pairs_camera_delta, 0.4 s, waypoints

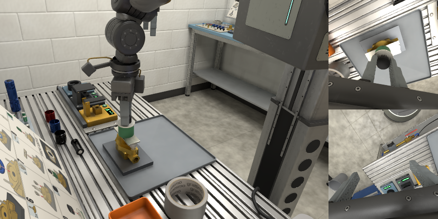R -59 -315 980, -6 88 48, 28 47 -83, 110. L -99 19 646, -6 87 48, 3 -48 88, 27. Base. Camera 1325, 6 -88 -48

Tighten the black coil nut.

R: position x=+0 y=+0 z=+0 | L: position x=-1 y=-1 z=+0 rotation rx=-3.4 ry=+49.4 rz=+26.9 grip=-27 | base forward=+0 left=+0 turn_left=+0.0
